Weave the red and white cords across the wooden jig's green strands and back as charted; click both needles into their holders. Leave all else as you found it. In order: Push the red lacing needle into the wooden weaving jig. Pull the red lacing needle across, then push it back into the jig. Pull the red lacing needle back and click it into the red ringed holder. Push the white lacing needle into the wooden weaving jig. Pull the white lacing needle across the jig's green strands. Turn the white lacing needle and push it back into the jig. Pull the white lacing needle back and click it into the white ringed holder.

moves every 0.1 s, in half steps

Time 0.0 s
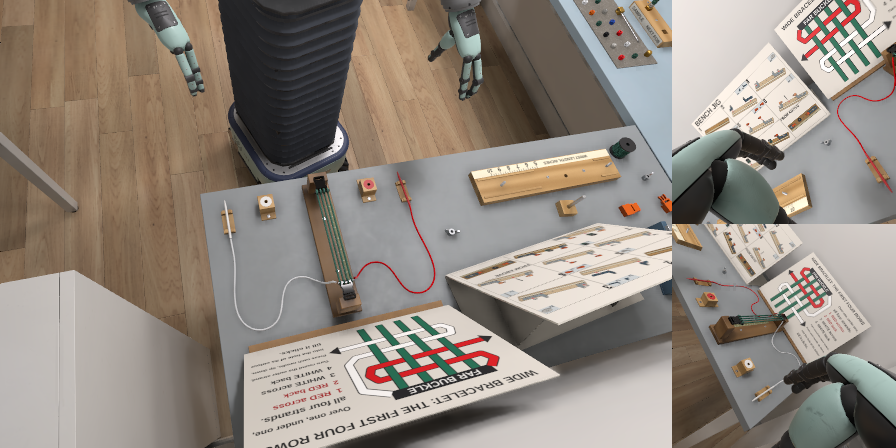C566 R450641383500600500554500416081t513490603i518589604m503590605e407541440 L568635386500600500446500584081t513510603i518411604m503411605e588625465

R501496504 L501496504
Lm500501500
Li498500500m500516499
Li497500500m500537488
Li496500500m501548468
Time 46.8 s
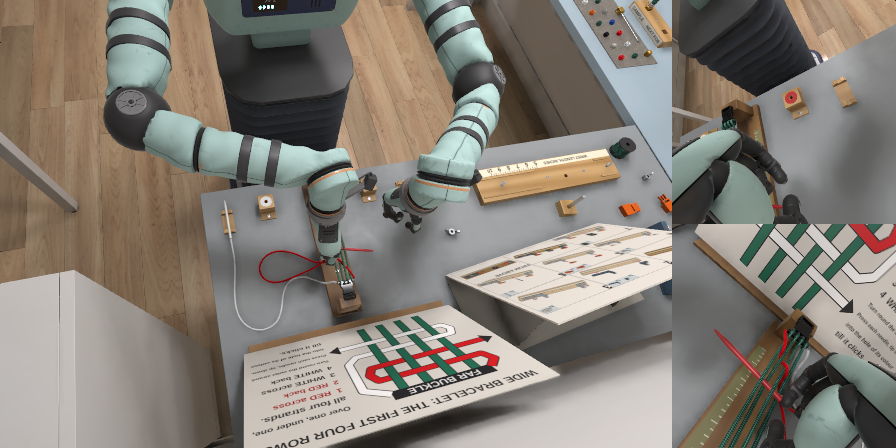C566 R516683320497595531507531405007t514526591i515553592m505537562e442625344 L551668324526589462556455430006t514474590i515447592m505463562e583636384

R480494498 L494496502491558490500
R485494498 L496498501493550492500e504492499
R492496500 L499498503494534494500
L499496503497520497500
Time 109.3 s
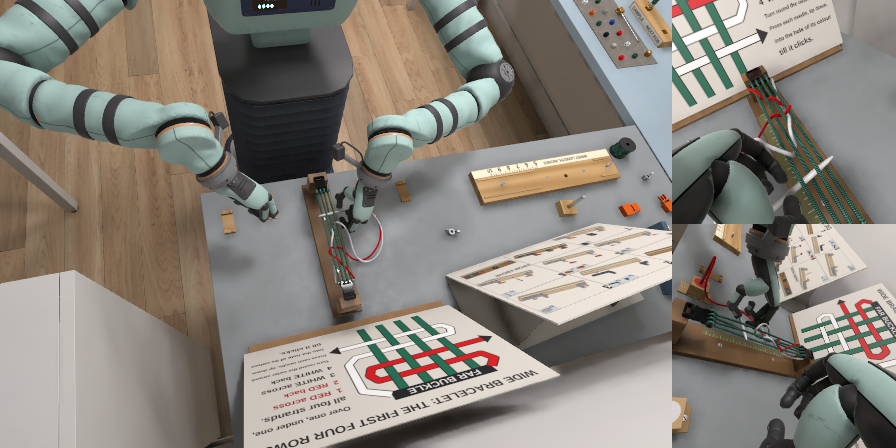C566 R482667327496600499591503458006t514526591i515553592m506536562e392622357 L524686337456588519474467591007t515474590i515446592m505463562e596646397

R509498503499442517500 L533508519509498470500
R509498503499436517500 L538508520511498467500
R510498505500436519500 L538508520509498468500
R510496505500436519500 L530504522508498470500
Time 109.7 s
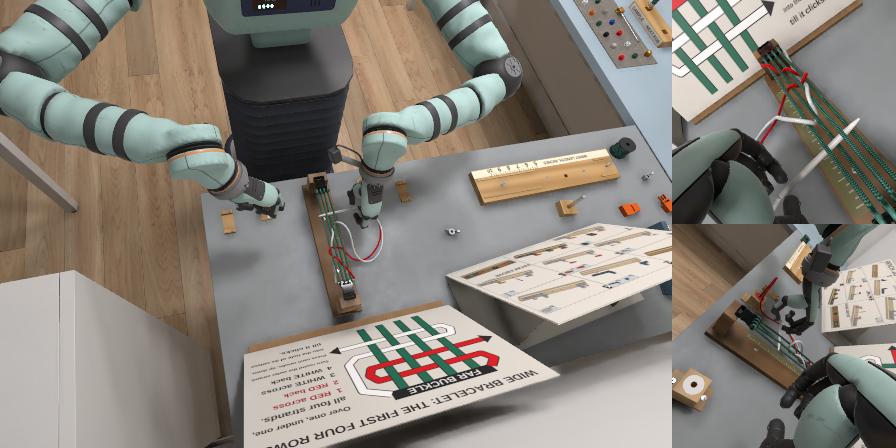C566 R484668328485599495599516503006t514526591i515553592m506536562e399622352 L532688341477594525465468588007t515474590i515446592m505463562e596640394

R510496505499436517500 L520500523507500477500
R510496505497436518500 L501494525504500486500
R510498505497436518500 L486490521
R508496506495436516500 L475488508
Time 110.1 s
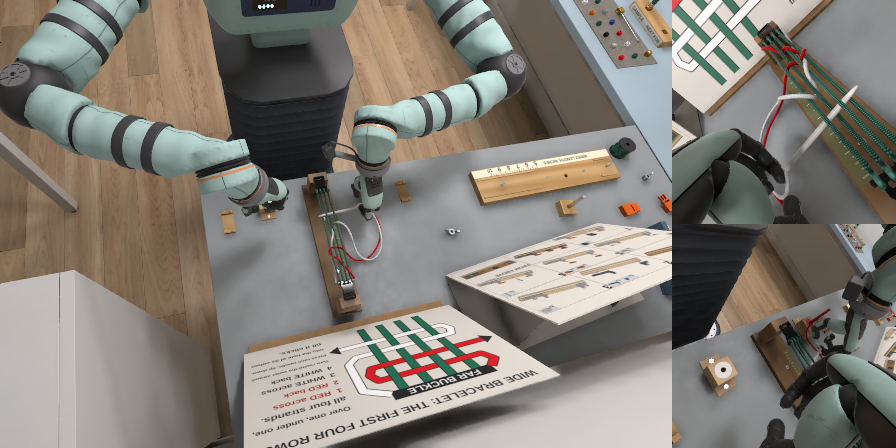C566 R486668328477596484583528548006t514526591i515553592m506536562e410621348 L534688346488595528461470587007t515474590i515446592m505463562e595637392

R506496506491436511500 L471488494
R506498505488436508500 L467488489i500501499
R504498505485436507500 L462486487
R504498505487436504500 L460486485
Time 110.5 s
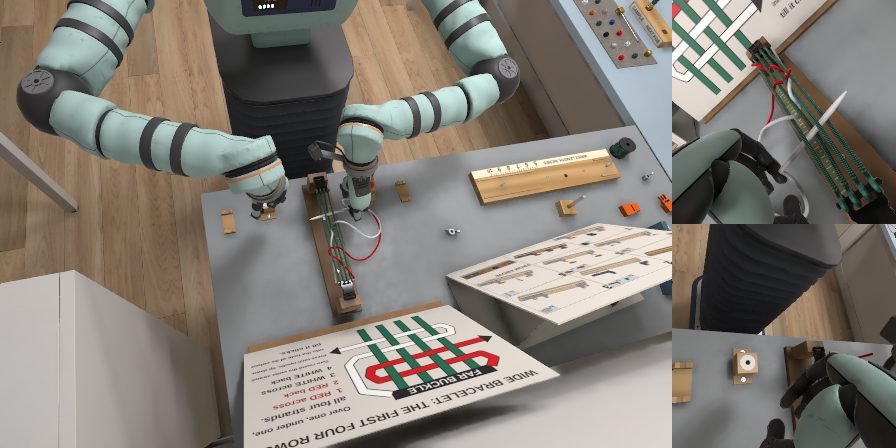C566 R487667328483592465549539578006t514526591i515553592m506536562e417621346 L527686344488595528461469587007t515474590i515446592m505463562e590635387

R504498505487436504500 L462488487e466504479
R504498505485436505500 L470490491
R504498505487436504500 L479490494
R504496505489442505500 L497492499
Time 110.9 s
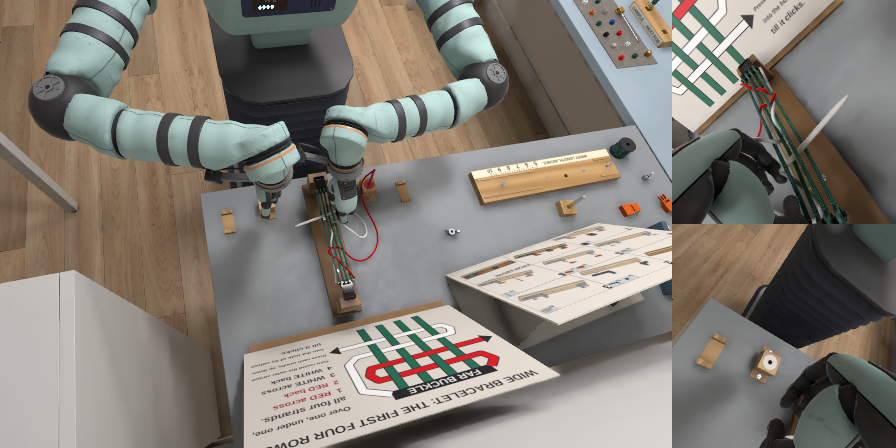C566 R489668328501588452505548588006t514526591i515553592m506536562e420622345 L521685341488595528461469587007t514475590i515446592m505463562e584635384

R501498504489452505500 L514494504i500501499
R501498504492466502500e506514500 L519494507
R501496504494480502500 L514496506i500501500
R501498502496490501500
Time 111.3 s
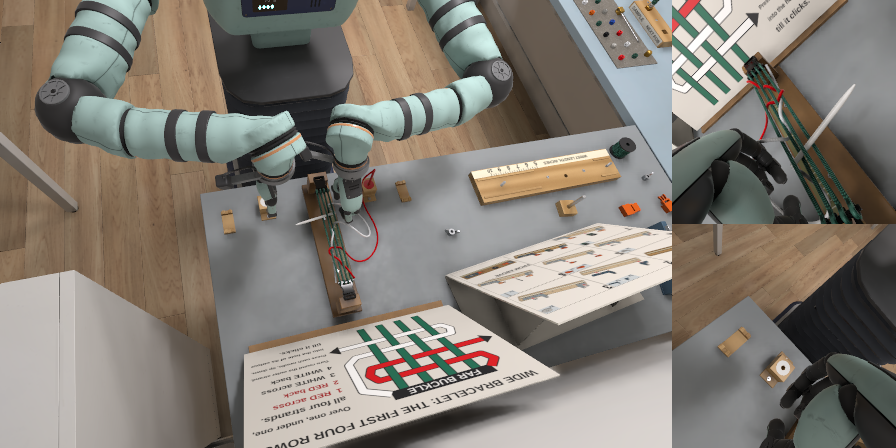C566 R490667328513585449480553583006t514526591i515553592m506536562e421624345 L523684342487595528461469587007t514475590i515447591m505463562e586635385

L503496503
hold
Li500499500
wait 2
R499496503
hold
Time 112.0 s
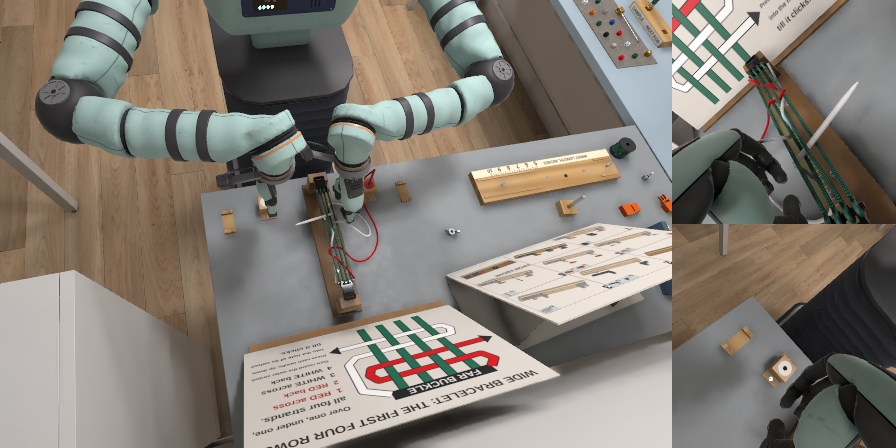C566 R489667328513585448479553582006t514526591i515553592m506536562e421624345 L524684342487595528461469587007t514474590i515446592m505463562e587635385

hold
R519508507499496509500 L519488507
R543522512496494520500 L539476511500504500500
R570536516491490532500 L550470514494518502500
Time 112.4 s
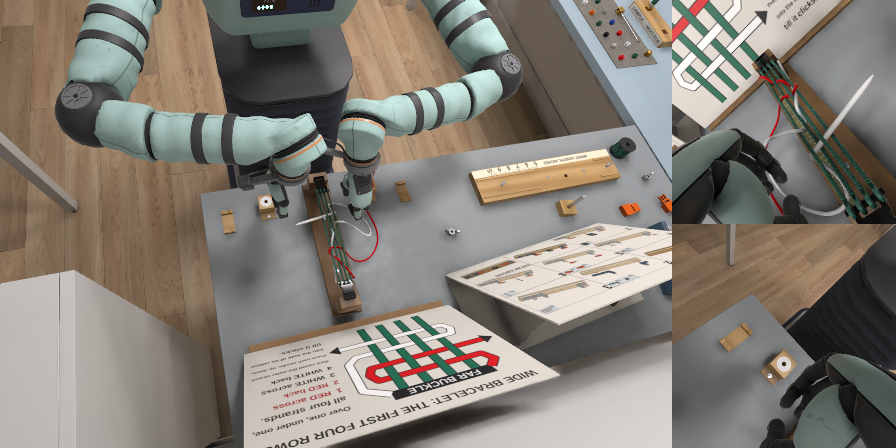C566 R495671329506585447471552580006t514526591i515553592m506536562e428624344 L529681343488595528464470588007t514474590i515446592m505463562e591633387

R586544519489488539500 L553468515488534502500
R574540517491490532500 L547470515485544500500
R552532511492492521500 L540472513484550501500
R526524502 L533472513482552502500
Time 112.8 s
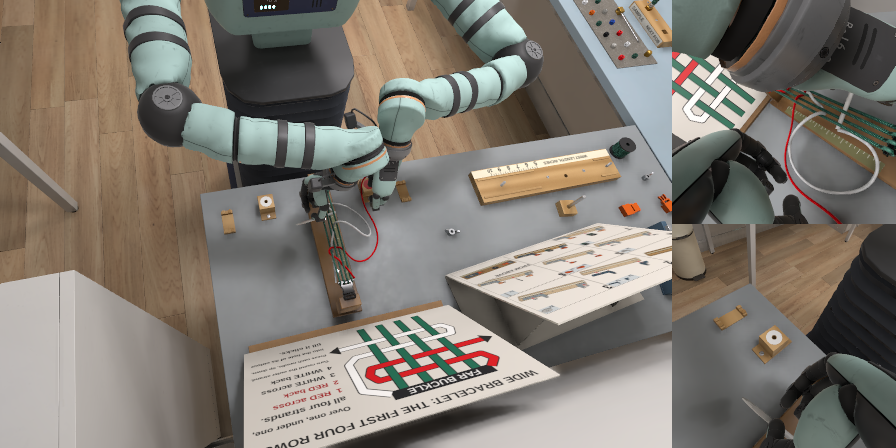C566 R509680332492581442455549575006t514526591i515553592m506536562e454624346 L540675345495598519497481598007t514474590i515446592m505463563e603634398

R510516497 L533472513481552500500e544516560
R503510497 L535472512483552499500
R502506499 L535474512484550501500
L533478511485546500500
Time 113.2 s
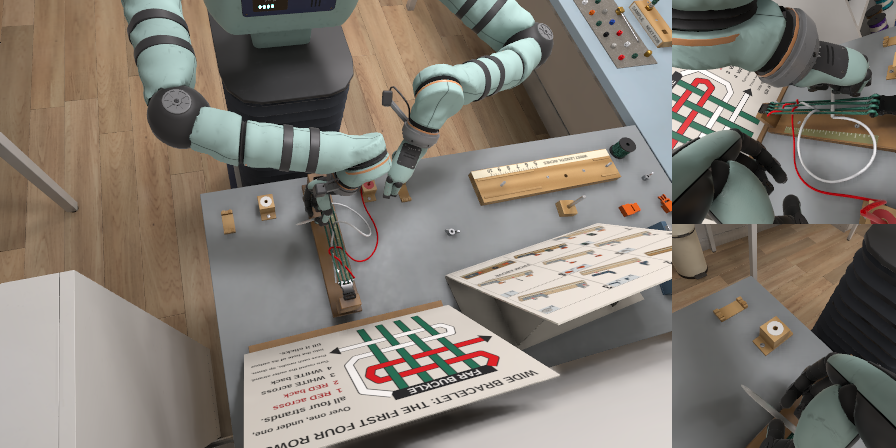C566 R511683331492581442455549574006t514526591i515553592m506536562e456626347 L548670347499600506534494594007t514474590i515446592m505463563e612636411

L528480510487540500500
L519484507490528501500
L509490503494518500500
L503494501
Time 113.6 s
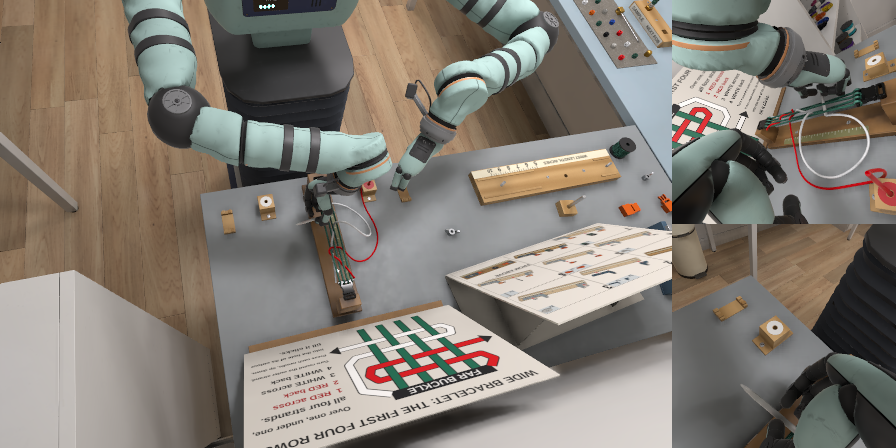C566 R511683331493581442455549574006t514526591i515553592m506536562e456626347 L552667348500600500551500586007t514474590i515446592m505463563e616635418

L499496503500502500500
hold
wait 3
R496496501
L494498502
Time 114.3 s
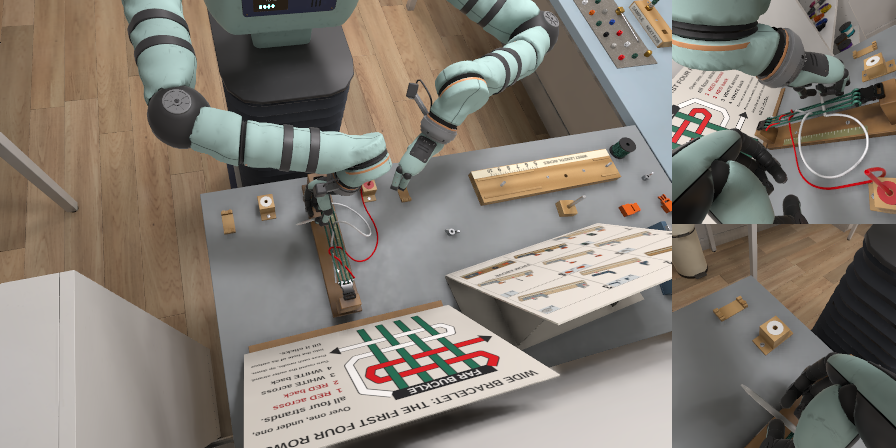C566 R511683331493581442455549574006t514526591i515553592m506536562e456626347 L552667348500600500551500586007t514474590i515446592m505463563e616635419

R496498501
R496498501
L498496501
hold
Rt500504500i500495500
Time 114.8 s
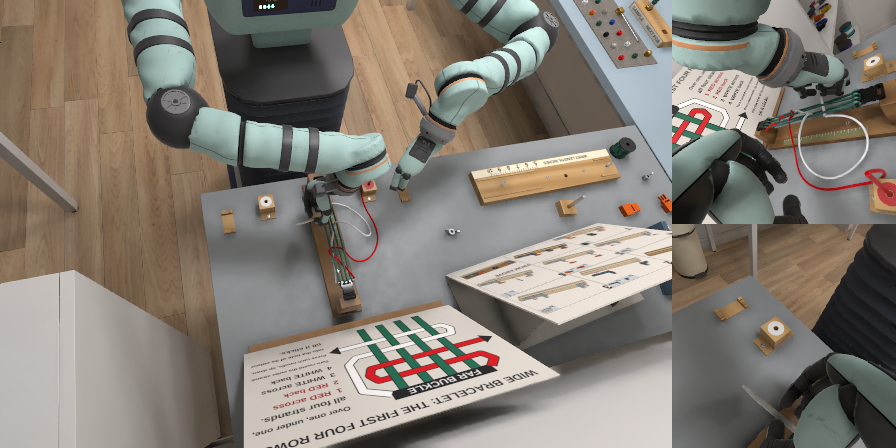C566 R510683331493581442455549574006t514526591i515553592m506536562e456626347 L551667348500600500551500586007t514474590i515446592m505463563e616635418

hold
Rt500504500i501494500
Rt500503500i501494500
Ri501494500
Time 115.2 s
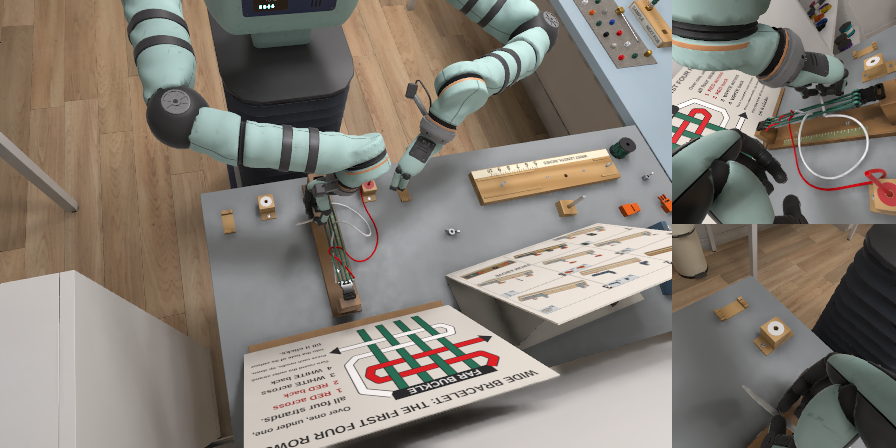C566 R510683331493581442455549574000t515530591i516547592m506536562e456626347 L551667348500600500551500586007t514474590i515446592m505463563e616635418

Rt500503500i500495499
Rt500504499i500499499
Rt500502498i500497498
Rt501506496i501493495m500500498
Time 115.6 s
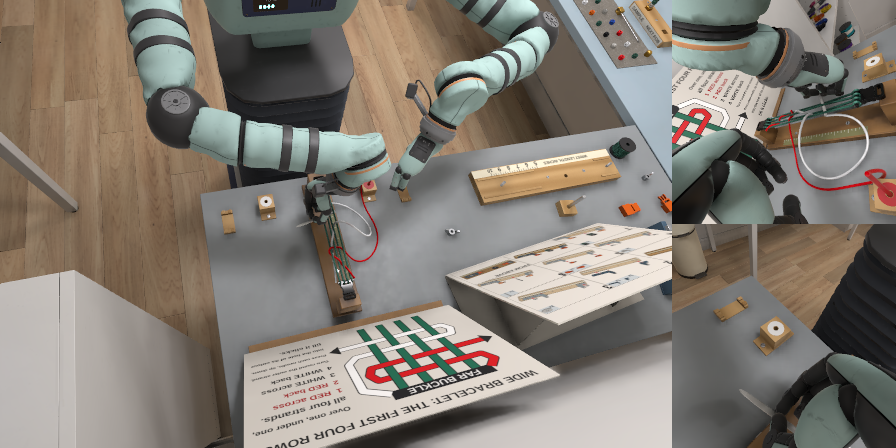C566 R510683331493581442455549574000t514532591i516544592m506536562e456626347 L551667348500600500551500586007t514474590i515446592m505463563e616635418

Rt502509494i503489493m500500497
Rt502511493i503488492
Rm500500497
Rt502512493m500500497
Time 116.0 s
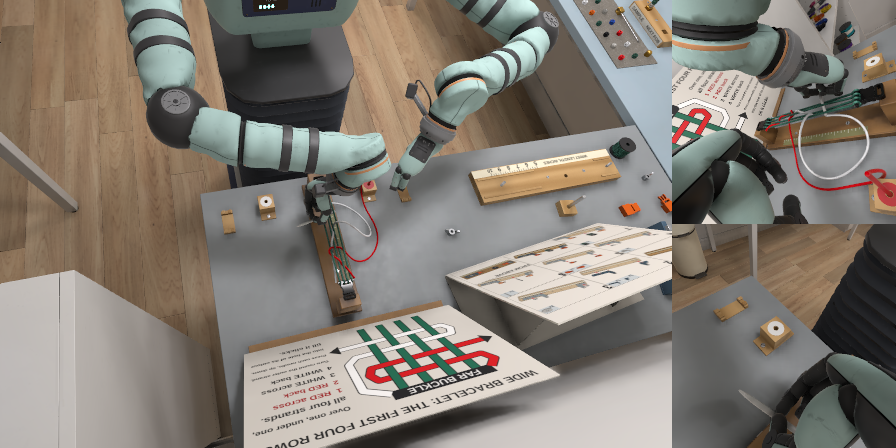C566 R510683331493581442455549574000t514531591i516543592m506536559e456626347 L551667348500600500551500586007t514474590i515446592m505463563e616635418

hold
Rm500500497
R493496498 L499496504498502501500
R483496493501500496500 L502496508497506503500
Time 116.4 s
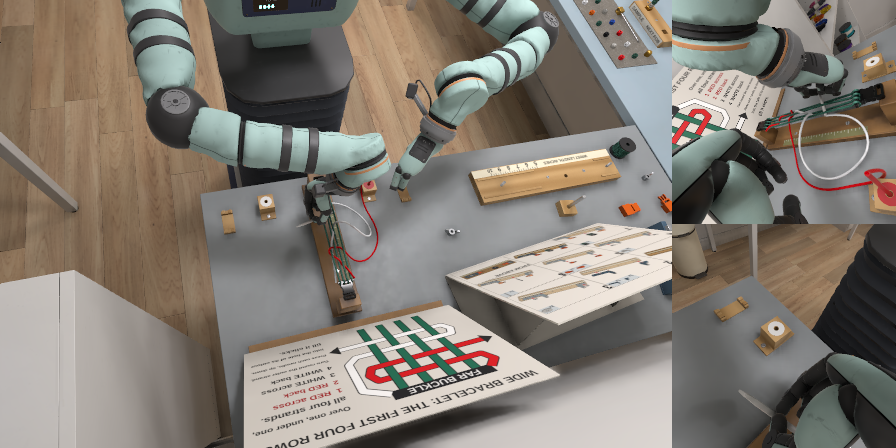C566 R510683331493581442455549574000t514531591i516543592m506536556e456626347 L552667348499600499552501585007t514474590i515446592m505463563e616635419

R471496488503500491500m500500498 L505494511495512506500
R459496481505500488500 L509494514492518509500
R442486482499506490500e434508491 L510494518490520509500
R429468488486522496500m500501499e432484490 L510494520490520509500
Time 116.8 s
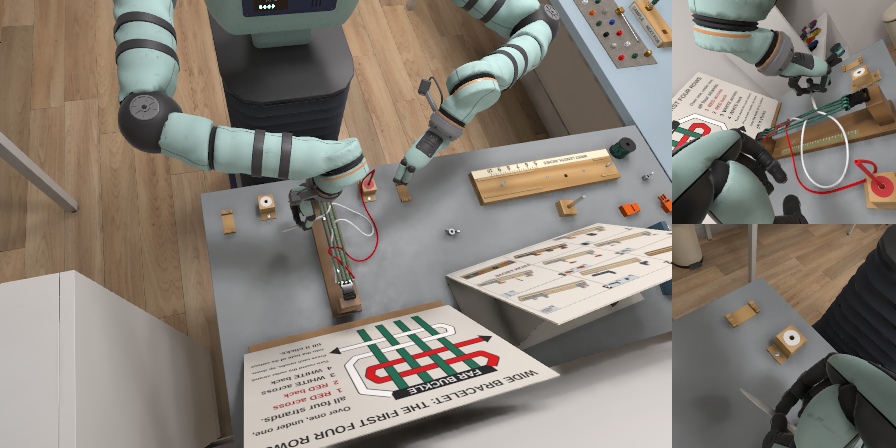C566 R502682327498582443460552576000t515531590i516543592m506536554e444628345 L554667351493600494561509578007t514474590i515446592m505463563e619636426

R420452493480532502500e434458491 L512494519490520509500
R417446495480532504500 L512494519489522512500
R414444491485524505500 L512494519491522511500
R409444484 L512494517490520509500
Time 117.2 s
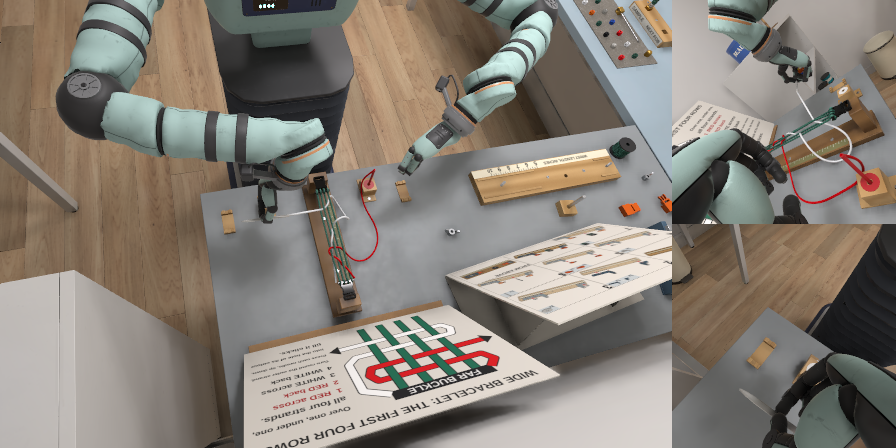C566 R484671325484573434475562574000t514531590i516543592m506537553e428617343 L556666355484598489572520567007t514474590i515446592m505463563e621637434

R406442479 L512494517490520509500
R406442479500502500500 L512494517490522509500
R412444481 L512494517490520509500
R421450483 L509494516492518509500
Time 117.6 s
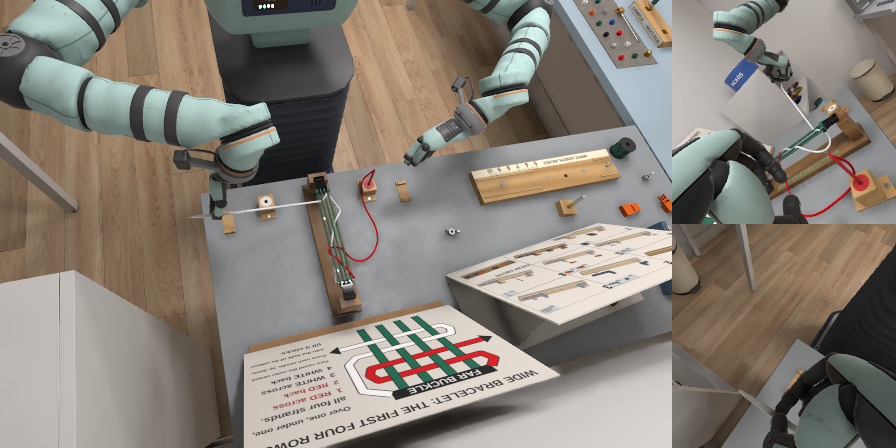C566 R464659320483573433476562574000t514531590i516543592m506537553e410608348 L559665358474595485579530553007t514474590i515446592m505463563e621639440

R435458485 L506496513494514506500
R446466488 L504496507495508504500
R457474490 L501498504499504503500
R471482494
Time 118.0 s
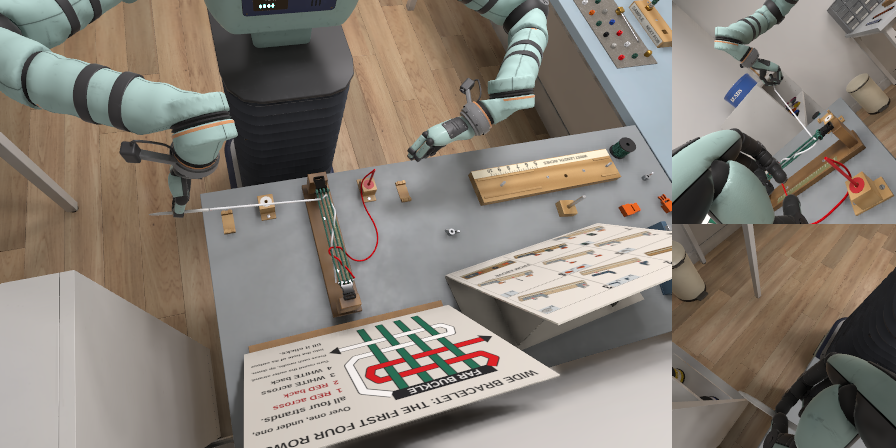C566 R453652317483573434476562574000t514532590i516544593m506537553e401604352 L560665360470594483582535546007t514474590i515446592m505463563e621642442

R487490500502504493500
R502500508503508482500e489522504
R513510515504514467500e478532509 L499496503
R524516522509518453500
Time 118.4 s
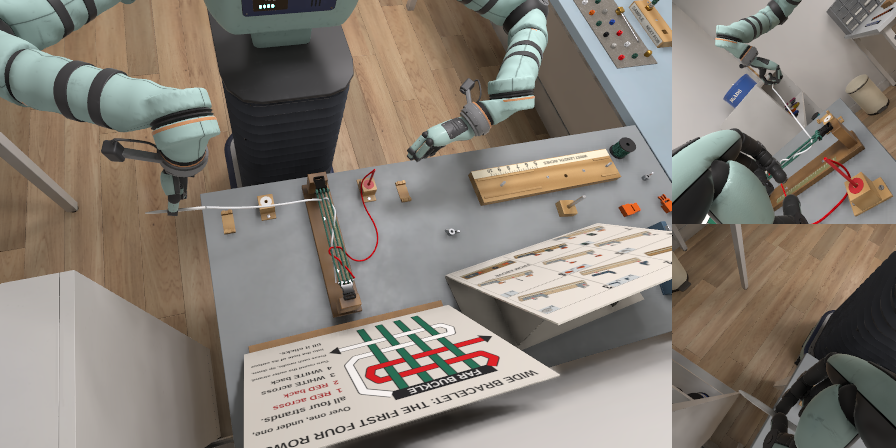C566 R453652319488576436489563577000t514531590i516544592m506537553e396607354 L560665360470594484582535546007t514474590i515446592m505463563e621642442

R529518527510520445500
R530518528509522443500
R532520528509524441500
R532520528509522441500
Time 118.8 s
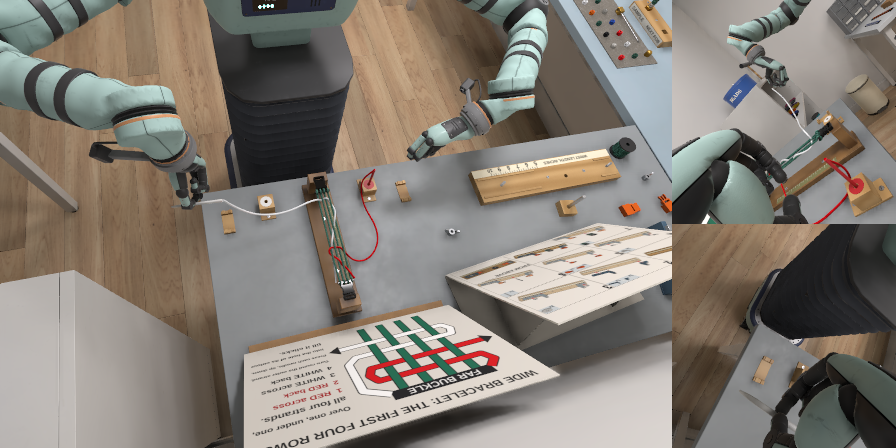C566 R460657324511580442527554580000t514531590i516543592m506537553e387615361 L560665360470594484582535546007t514474590i515446592m505463563e621642442

R532522528509522441500
R532522530509522441500
R532522530509522441500
R532524530509522441500
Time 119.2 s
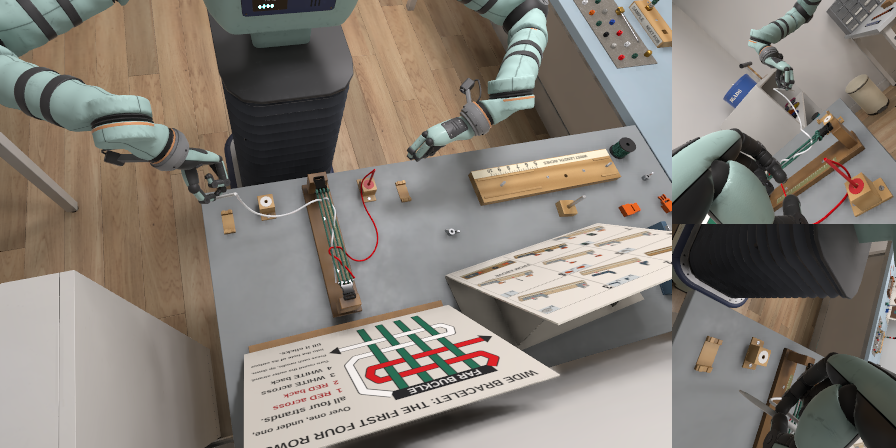C566 R468662330536574443559530575000t514531590i516543592m506537553e377625371 L560665360470594484582535546007t514474590i515446592m505463563e621642442

R533526532509522441500
R535528533509522441500
R535532533498520446500
R538538534479520458500
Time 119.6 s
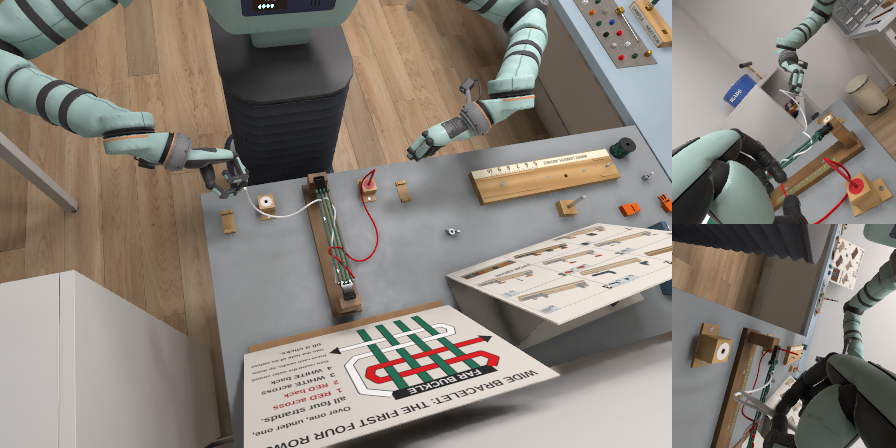C566 R476668336554557438576498565000t514531590i516543592m506537553e373641383 L560665360470594484582535546007t514474590i515446592m505463563e621642442

R541542538465520467500e516612571
R544544541459520469500
R538540534467516475500
R524532524479510486500
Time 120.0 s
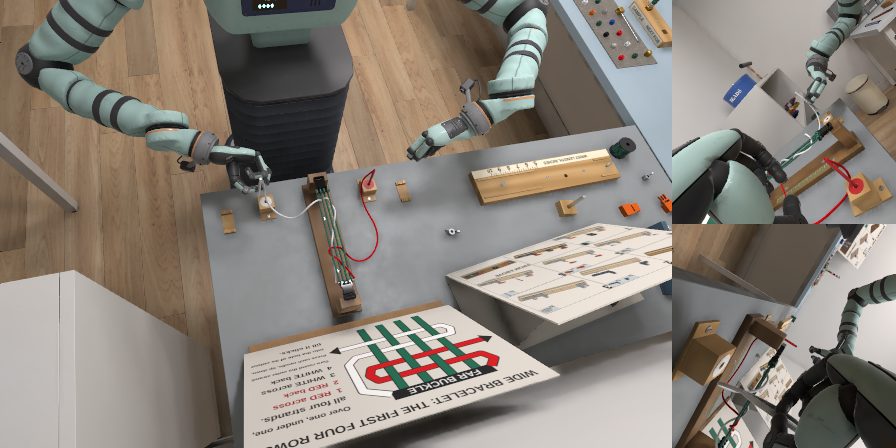C566 R485676343553526419584495554000t514531590i516543592m506537553e378665400 L560665360470594484582535546007t514474590i515446592m505463563e621642442

R510524512489506493500
R503514503
R501506502
hold
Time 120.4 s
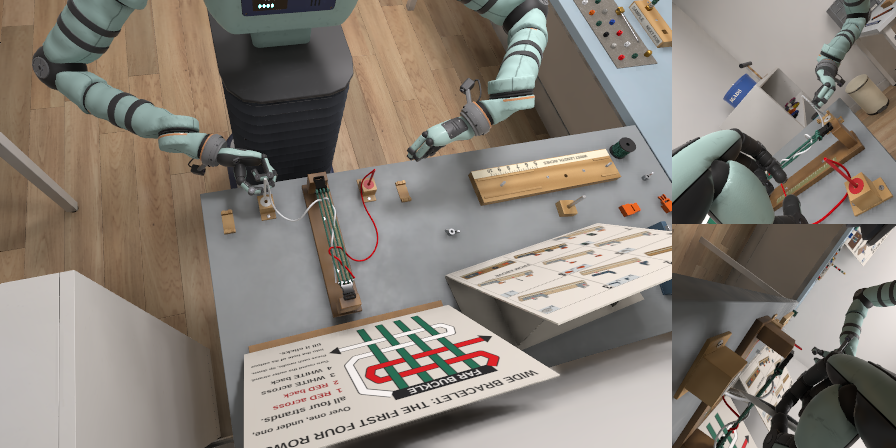C566 R486680344552520417585494552000t514531590i516543592m506537553e380669403 L560665360470594484582535546007t514474590i515446592m505463563e621642442

R499498503
hold
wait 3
R501498502
hold
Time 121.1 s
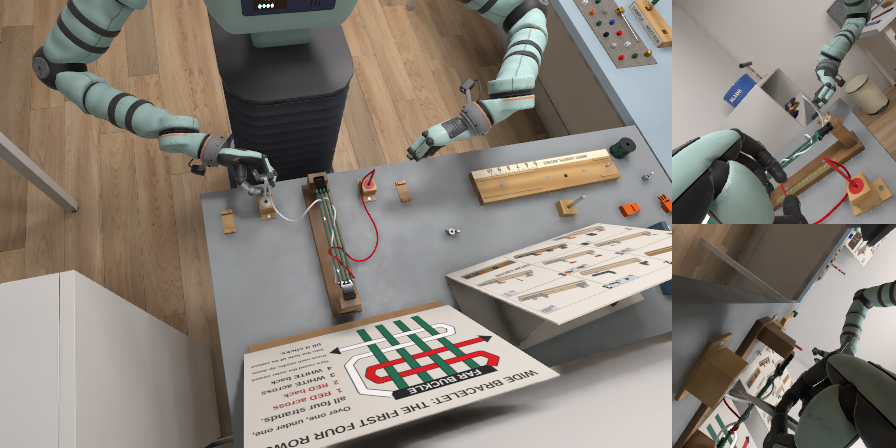C566 R486681344552520417585495552000t514531590i516543592m506537553e380669403 L560665360470594484582535546007t514474590i515446592m505463563e621642442

hold
hold
R500490500 L479502494501504489500
R497482499501498502500 L457506484503508476500
R491472490510494505500 L432510475505514463500
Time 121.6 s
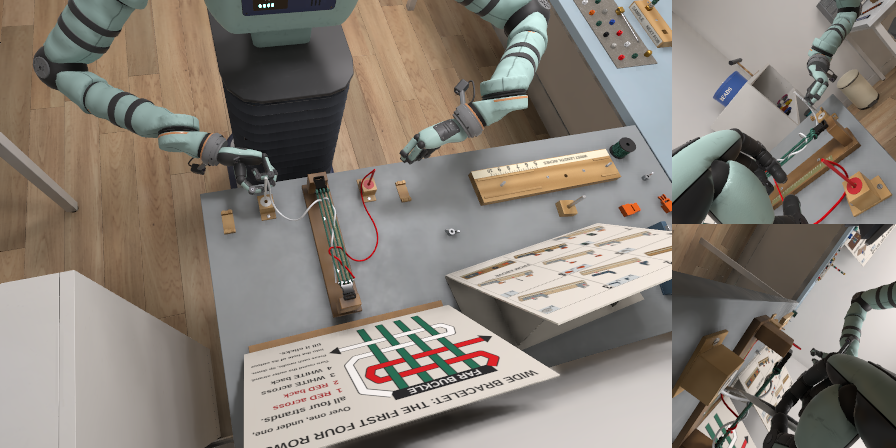C566 R486679344552521417585495553000t514531590i516543592m506537553e380669403 L556666358477596485586527544007t514474590i515446592m505463563e620640436

R483462478520490511500 L413514470505516455500e463490375
R475456468529486518500e473414420 L404516467505518450500
R472452463532484523500 L404516467505518448500
R472456465531484526500 L404516469505518448500
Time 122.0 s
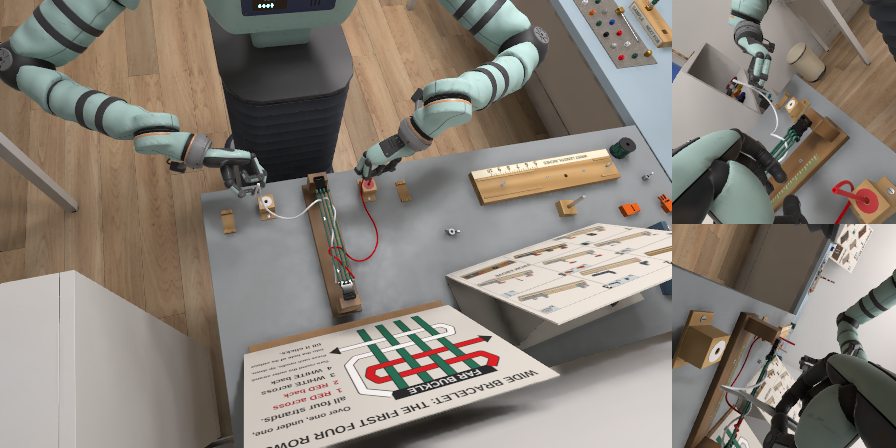C566 R482671338556543429580495559000t514531590i516543592m506537553e375651387 L538671351512599491594491532007t514474590i515446592m505463563e609637407

R475462468525484528500 L409518472504516453500
R478468471513484534500 L427522481503510468500
R482476474500484542500 L447528491502506485500
R484480476495484545500 L470530497
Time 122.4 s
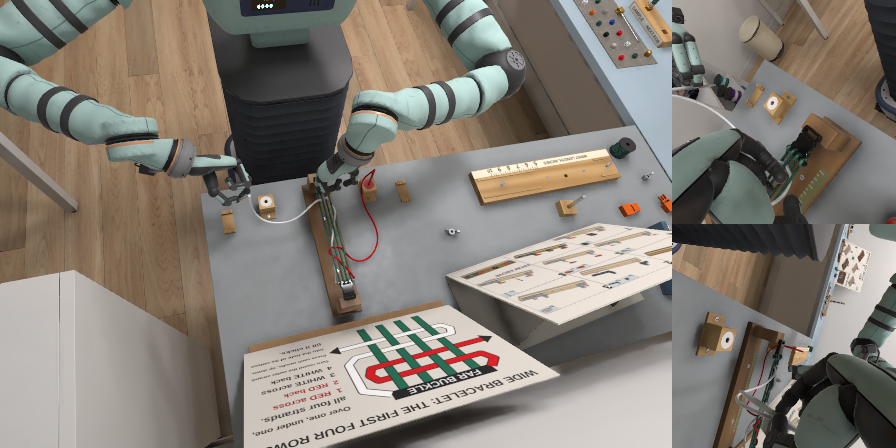C566 R476666331549564441572508568000t514531590i516543592m506537553e376635375 L522676346537593492591466523007t514474590i515446592m505463563e591633388

R486484475495484545500 L488526502498500501500
R486486475495484545500 L497518503498500501500
R484486476495486544500 L501508502
R483486478495486544500 L502502499
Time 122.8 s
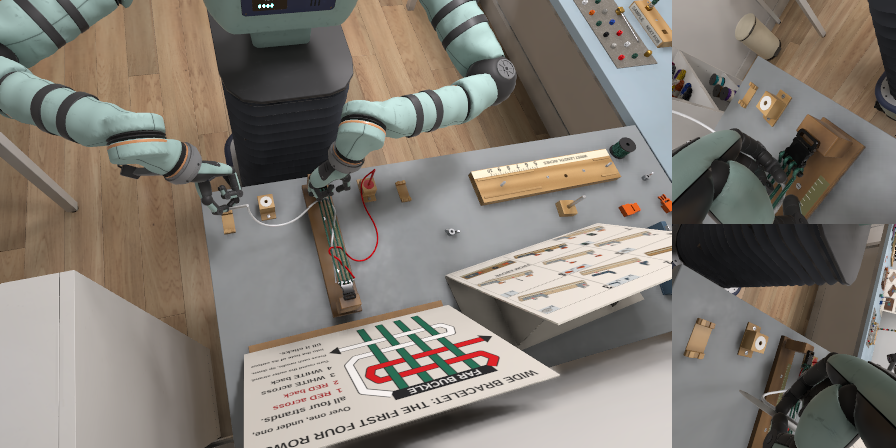C566 R472664325532575443557533575000t514531590i516543592m506537553e383626365 L520681345537593492591466523007t514474590i515446592m505463563e589636387

R485488478495484545500 L501498497
R484488476493484546500 L502498493i500501500
R484488476493484546500 L505498488
R485486478493486546500 L507498483
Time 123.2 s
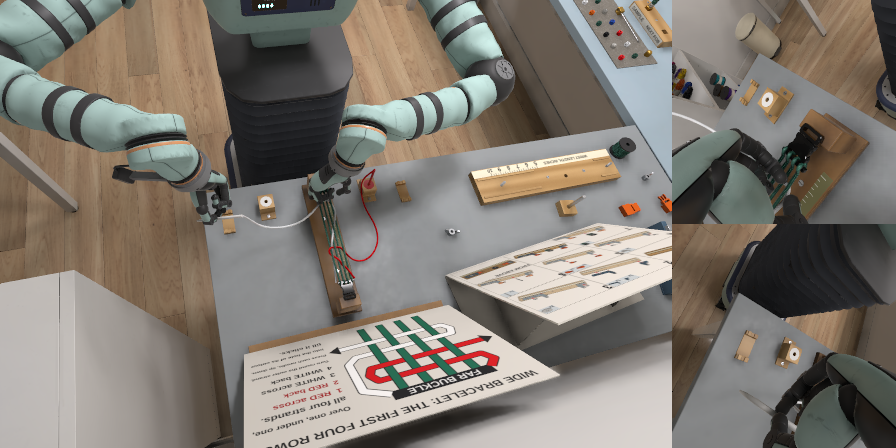C566 R467662319513581442533552579000t514531590i516543592m506537553e392618357 L520681343537593492591466523007t514474590i515447591m505463563e589636387

R485488478495486544500 L508498479
R485488479495486544500 L509498474
R486488481495486544500 L508498472
R485488484495486539500 L508498470e487508493
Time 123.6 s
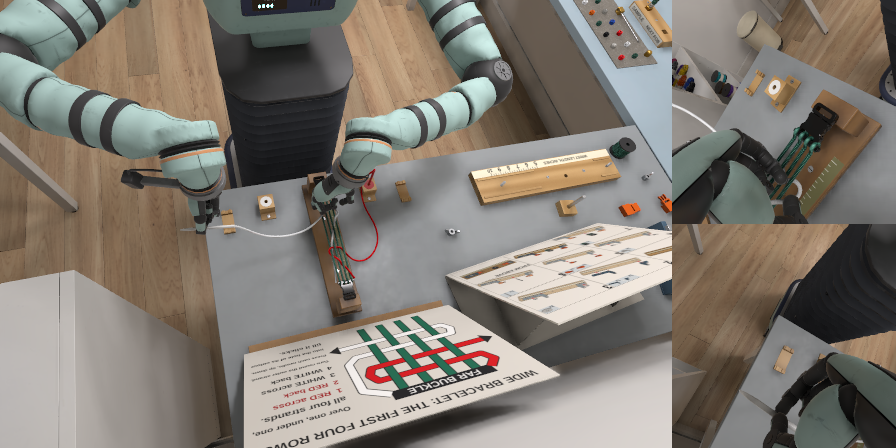C566 R463660314493579439505561579000t514531590i516543592m506537553e402612351 L522682338537593492591466523006t514474590i515447591m505463563e587636386

R483488486495490531500 L509498470e486508494
R481488491497494516500 L510498472i499499501
R479486494 L508496472
R479488498 L508498470
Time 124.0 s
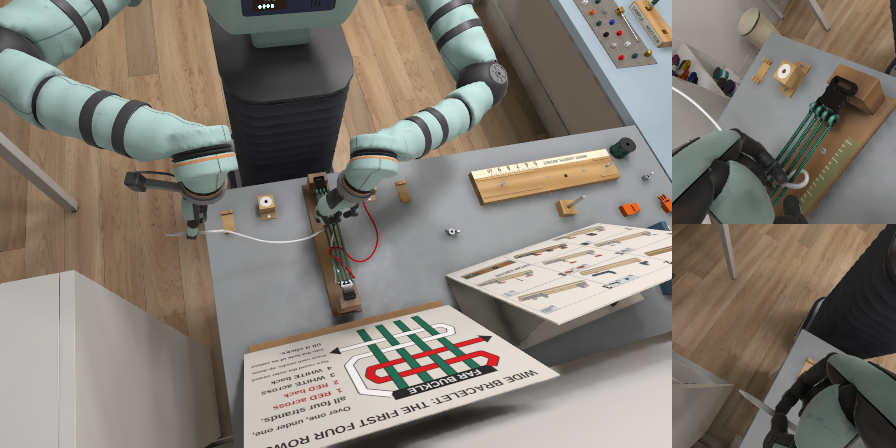C566 R459657311485576437492563578000t514531590i516543592m506537553e404609350 L524682331537593492591466523007t514474590i515447592m505463563e584637385

R480488498500502500500 L508498470
R483488499 L508498472
R487488500 L509498474
R490490501 L507498481
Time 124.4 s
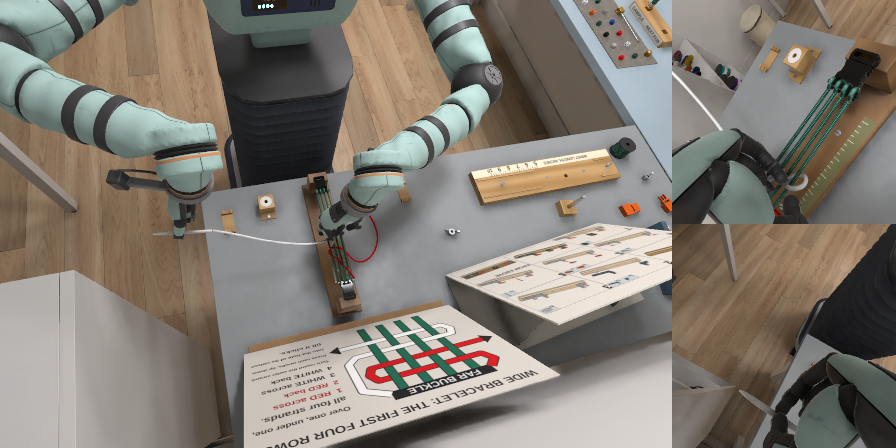C566 R455656310485576437493562578000t514531590i516543592m506537553e402607351 L525682324537593492591466523007t514474590i515447592m505463563e581636383

L503496489
R499496503 L503496495
Li500500499
R501496502
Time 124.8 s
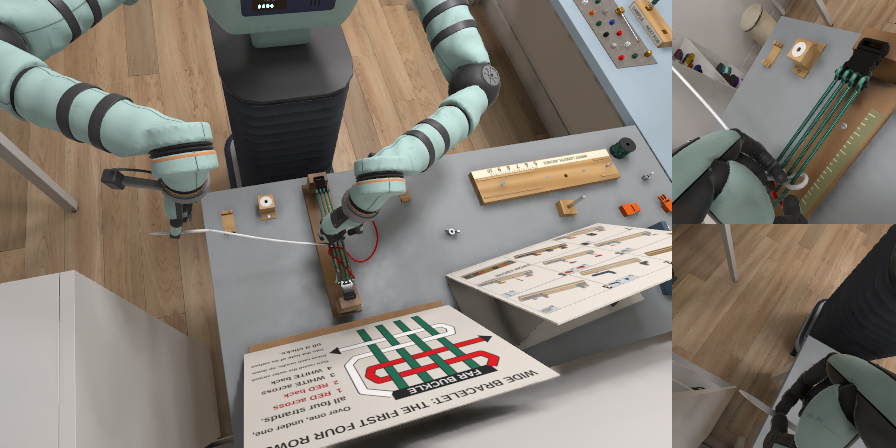C566 R454655310485576437493562578000t514531590i516543592m506537553e401607352 L526682322537593492591466523007t514474590i515447592m505463563e580636383

hold
hold
hold
hold
L503498503i499499501
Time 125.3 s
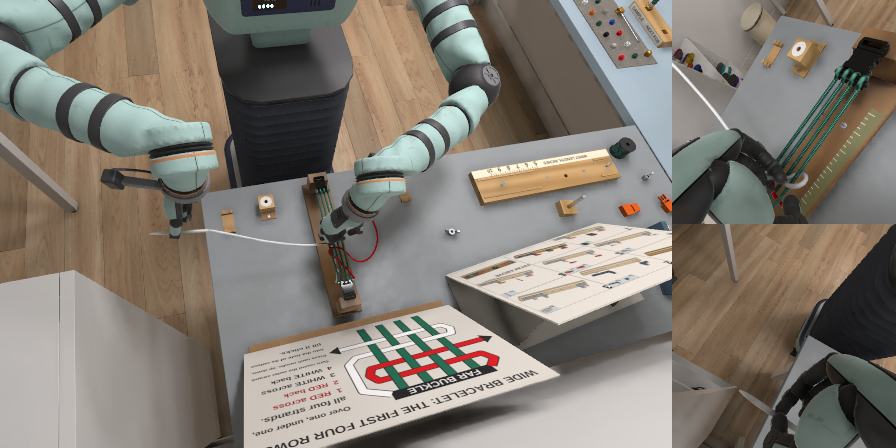C566 R454655310485576437493562578000t514531590i516543592m506537553e401607352 L526682322537593491591466523007t514474590i515447591m505463563e581636383

hold
hold
hold
R497494503 L501496504
R490490503 L499494504
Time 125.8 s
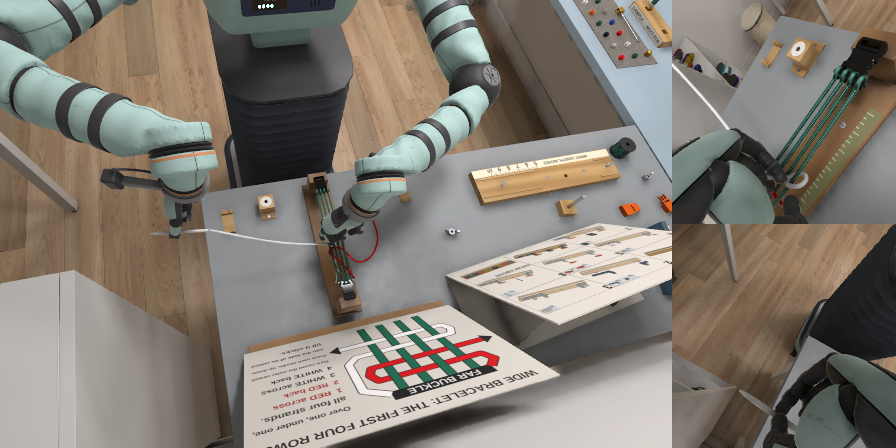C566 R454655310485576437493562578000t514531590i516543592m506537553e401607352 L526682322537593491591466523007t514474590i515446592m505463563e581636383

R485486500
R479486500
R477484499 Li500501500
R477484499499502498500
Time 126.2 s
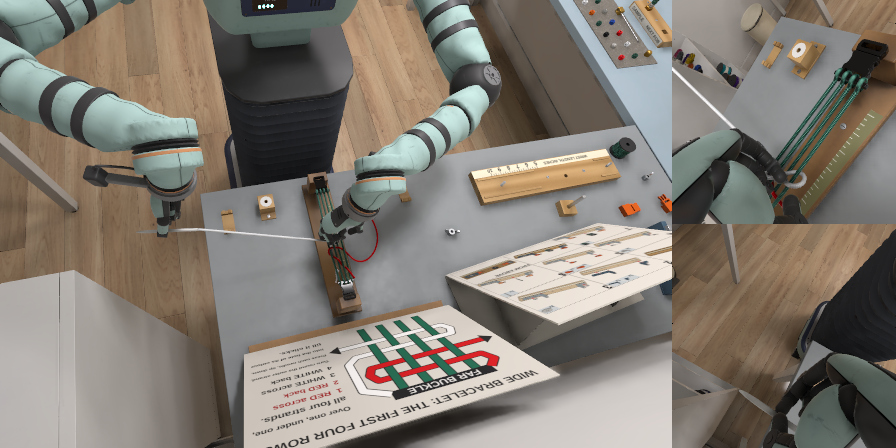C566 R449653310485576437493562578000t514532590i516544592m506537553e398606354 L526681322537593491591466523007t514474590i514446592m505463563e581636383

R477484499
R479484500
R485488500
R492492500 Li500501499
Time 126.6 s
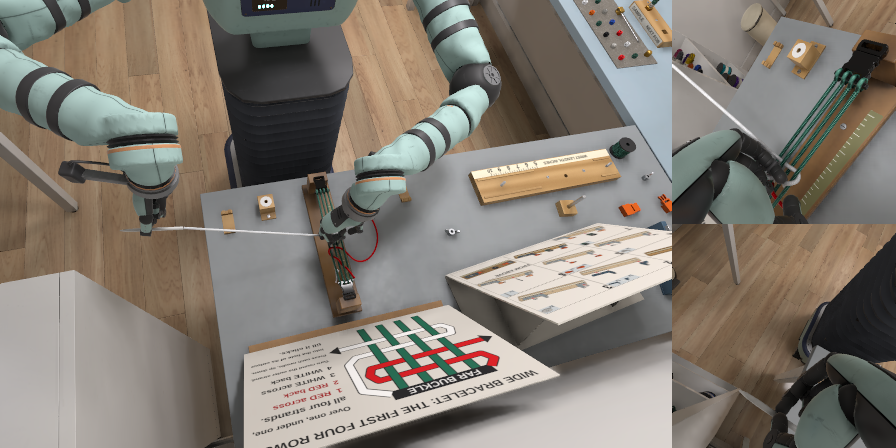C566 R445650309485576437494563578000t514532590i516544592m506537553e394604356 L526681322537593491591466523007t514474590i515446592m505463563e581636383

hold
hold
hold
L501488504
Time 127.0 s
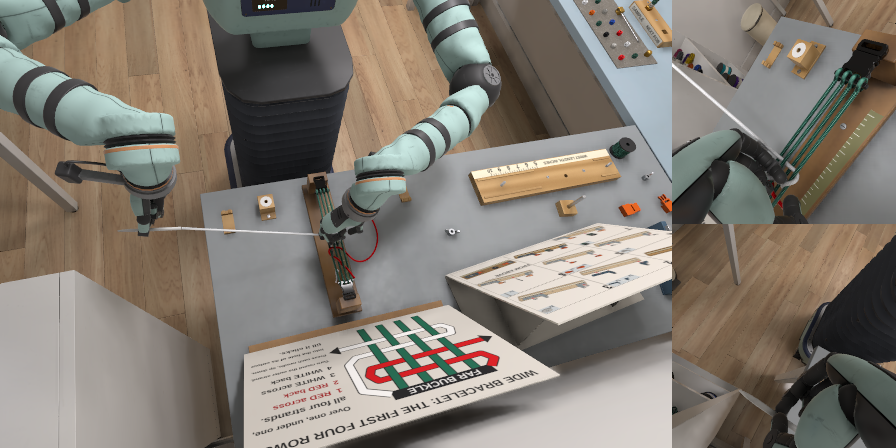C566 R444650309485576437494563578000t514532590i516544592m506537553e394604356 L526681323537593492591466523007t514474590i515447591m505463563e581636383

L503478503
L513470508499492504500
L526466515499480511500
R503496503 L543470522497466516500
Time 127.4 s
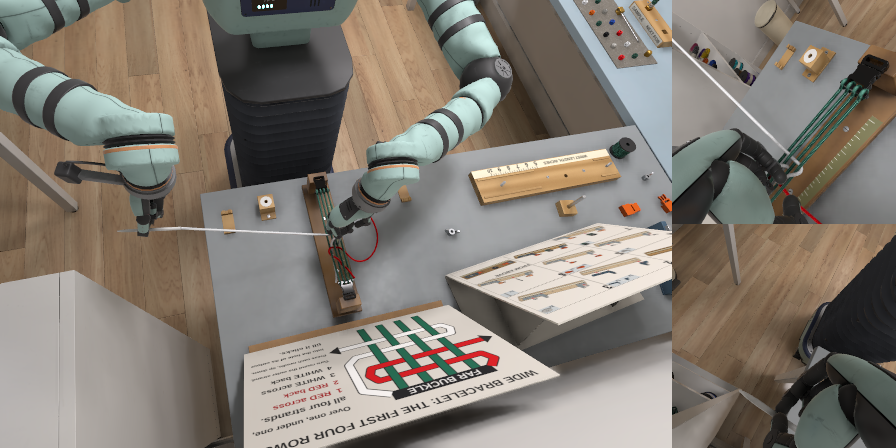C566 R444650309485576437494563578000t514532590i516544592m506537553e394604356 L530675324533594494590471533007t514474590i515447591m505463563e585634384

R506496505 L557476528496458520500
R510498505499500498500 L560478532497454524500
R512502505 L560478532497452524500
R509502503501500497500 L560478532496452522500
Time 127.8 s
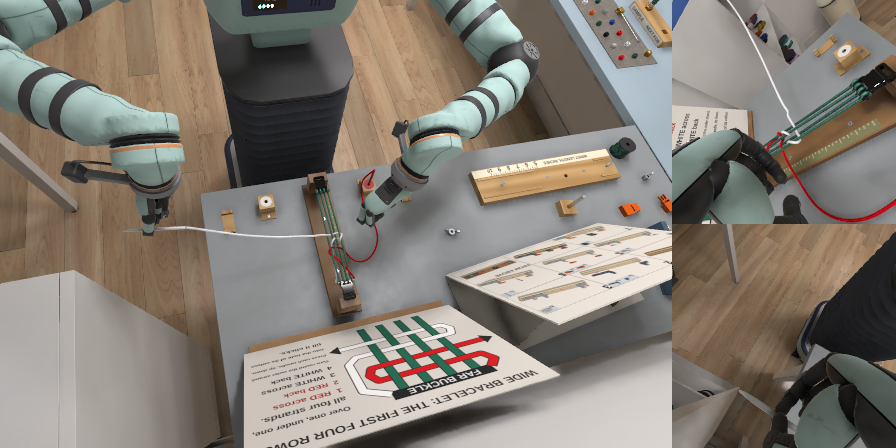C566 R446651309486577437495563578000t514531590i516543592m506537553e395605356 L542671331517599500576487563007t514474590i515447591m505463563e601634396

R508502504 L560480532496454522500
R505500503499500498500 L555482529496460520500
R505498503 L546484526497466518500
L531488520500474513500
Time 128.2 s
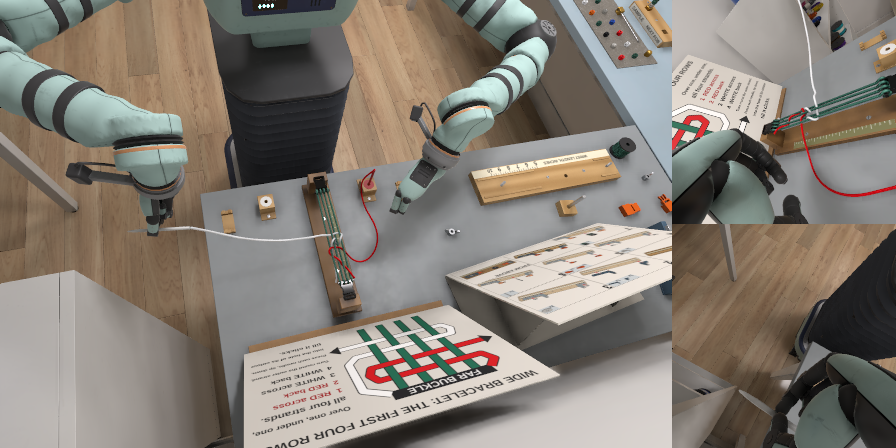C566 R448651310487577437496563578000t514531590i516543592m506537553e395605355 L553668337502600500556499583007t514474590i515447591m505463563e612633410

L518492511500484508500
R498498501 L510496505
L503496503500498500500
L499496503
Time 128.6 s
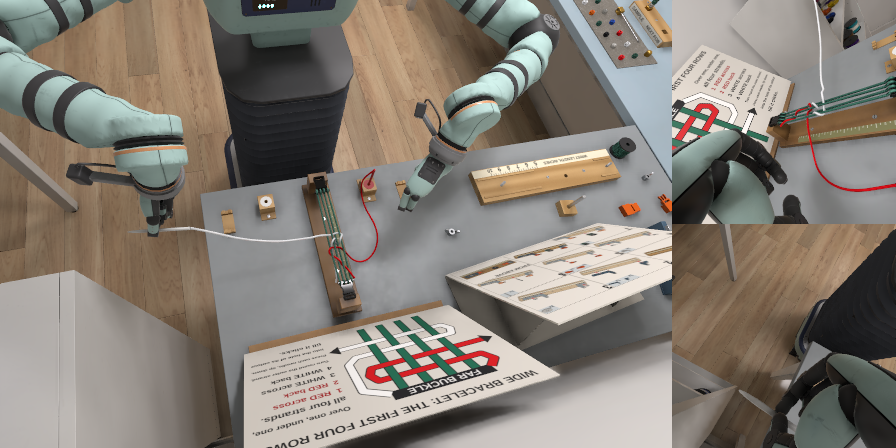C566 R448651309487577437496563578000t514531590i516543592m506537553e395605355 L555667338500600500551500586007t514474590i515447591m505463563e614632413

hold
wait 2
L498498501
hold
hold
